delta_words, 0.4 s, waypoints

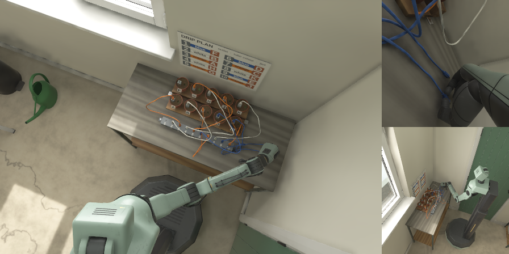R 436 1517 213, 44 87 -20, 42 -1 91, 0, tips 22 42 128, 24 70 130, 8 52 85, -13 48 75. Base. Camera 1519, 0 97 24, 100 0 0

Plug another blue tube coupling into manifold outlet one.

R up 33 near 1 tipaway 0 close 1t501504499i501496499m500500493r500501495 B500500500
